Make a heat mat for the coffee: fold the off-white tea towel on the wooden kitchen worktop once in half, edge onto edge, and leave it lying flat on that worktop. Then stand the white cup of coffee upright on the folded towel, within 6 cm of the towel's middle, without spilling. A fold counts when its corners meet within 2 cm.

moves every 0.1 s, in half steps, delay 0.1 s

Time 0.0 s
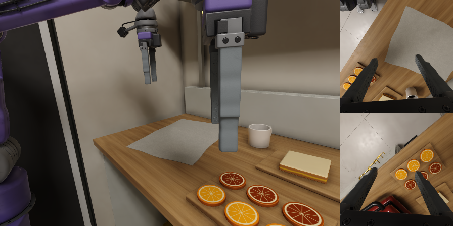C515 R517523303500600500514500599080e423492285 L486515403500600500513500599080e393471363

hold
R501502506499496498500 L500502504
R503504517498488497500 L501506509500502500500
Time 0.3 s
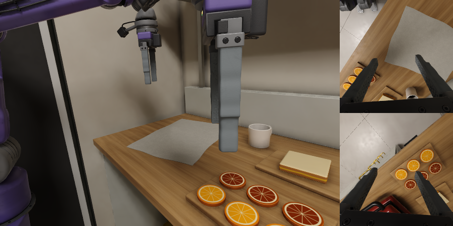C515 R517523303500600500513500599080e423492285 L486515403500600500513500599080e393471363

R505506535496478490500 L500512519500504500500
R510510553495466484500 L501518528500506500500
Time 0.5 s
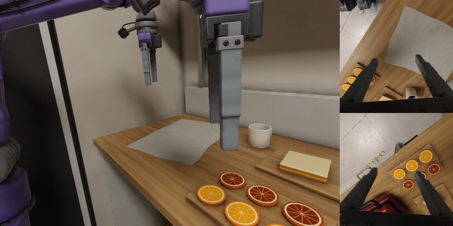C515 R517524306502600499507501600080e422492285 L486516404500600500514500599080e394471364

R510514569493456481500 L502524537500510500500
R514518583492448479500 L503530543500512500500
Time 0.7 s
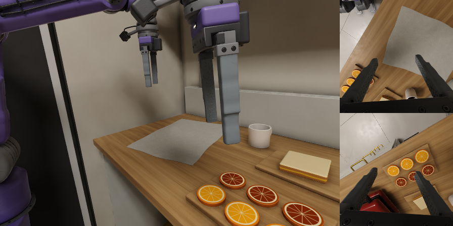C515 R518525312509600498493503600080e419489287 L486518407500600500517500599080e394471364

R516518589491442478500 L504532547500512500500
R515518592490442476500 L504532547500510500500
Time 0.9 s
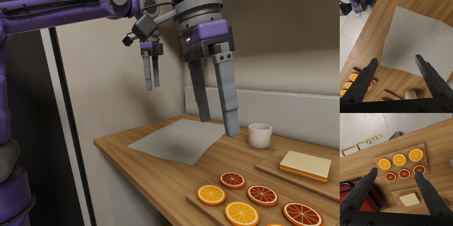C515 R520527322518598497472508596080e415487289 L487521412500600500522500598080e396471365

R515516592491442475500 L503532546500510500500
R515516592492442476500 L503530546500512500500
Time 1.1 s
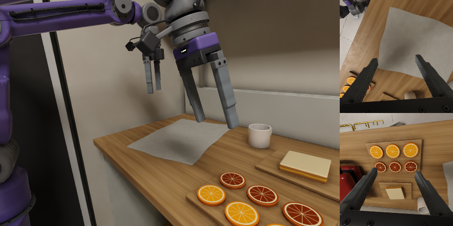C515 R522529332528596498453515587080e412485291 L487525418500600500526500597080e397472366

R514516590491442478500 L504530547502512499500
R514518593491442478500 L504532547502512499500
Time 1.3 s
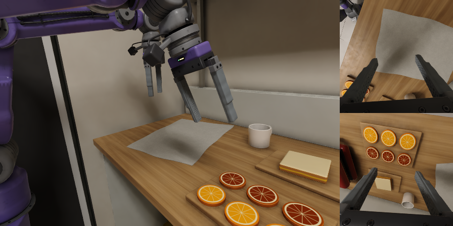C515 R523531342536593502436523574080e410484293 L487528423500600499530500595080e399472368

R515518595492442476500 L503532546500512500500
R515516595492442476500 L503532546500512500500
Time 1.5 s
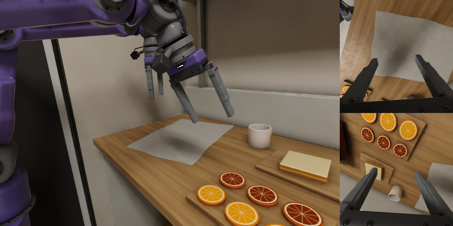C515 R525533353543590508424532557080e409484295 L488532428500600500535500594080e401473370

R512516594492442476500 L504532547501510502500
R510516595491442475500 L504530547501510502500
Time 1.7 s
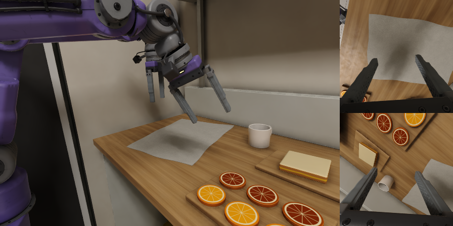C515 R526535363548586515417540538080e409485297 L488535433500600500539500592080e403474372

R510516595491442475500 L503532546500512500500
R510516595491442478500 L501532547500512500500
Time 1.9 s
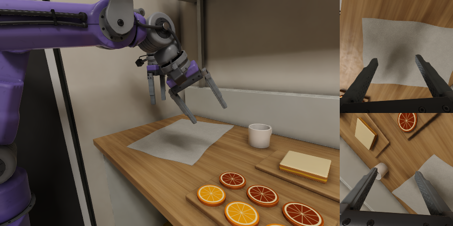C515 R527537374552582523415550517080e410486299 L489539438500600500543500591080e406475375

R510516595491442478500 L504532547500512500500
R508518596492442476500 L504530547500512500500
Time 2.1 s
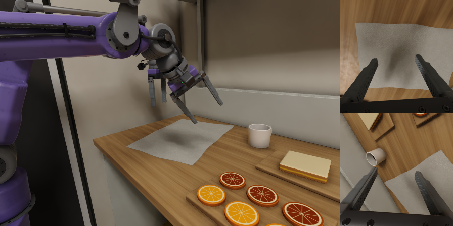C515 R529538384553579532418557496080e411488302 L489542444500600500547500588080e408476377

R507518597492440476500 L503530546502510499500
R507516595491440475500 L503532546502510499500
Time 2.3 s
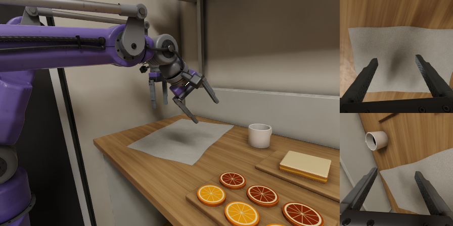C515 R529541395552575541426564477080e414492305 L489546449500600500551501586080e410478381

R507516586491446478500 L503530543500510500500
R504514578493452481500 L503526538500510500500
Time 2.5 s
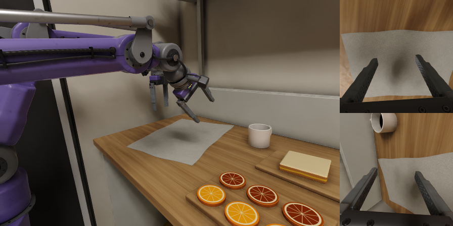C515 R530542406549572549440569459080e417497309 L489549454500600500554500584080e412480383

R502510560495462484500 L502520529500508500500
R501508539498476489500 L500512519
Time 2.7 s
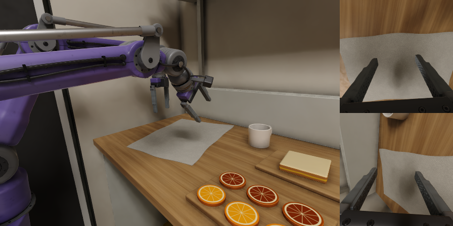C515 R531544414544571555452571448080e421503314 L490552458500600500557500582080e414481386

R501504521499486494500 L499506510500502500500
hold
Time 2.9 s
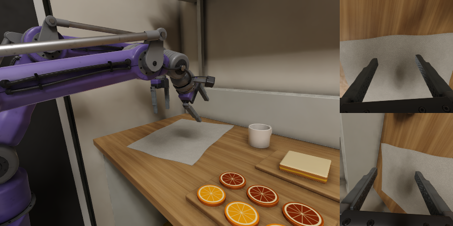C515 R531545417542570558458572444080e423507316 L490553460500600499558500582080e415482388

R500500500
hold
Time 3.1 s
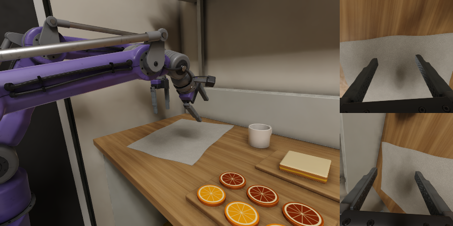C515 R531545418542570558460572443080e424509317 L490553460500600499558500581080e415483388

hold
R501506502 L500504500
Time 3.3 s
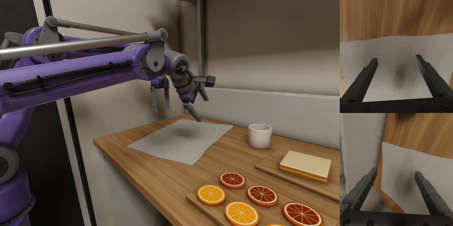C515 R531544418542569558460572443080e424509317 L490553460500600499558500581080e415483388

R504516502 L500514500
R507530507 L499530503
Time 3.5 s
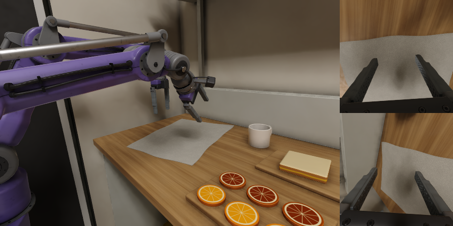C515 R531545418542569558460572443080e424509317 L490554460500600500558500581080e415483388

R510546512 L499548503
R512560516 L498562504
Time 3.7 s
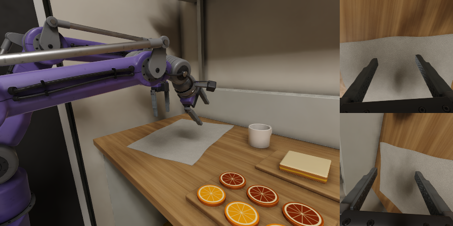C515 R532549419542569558460572443080e424510317 L489558460500600500558500581080e415483388

R515570517 L498570504
R515570517 L498568504
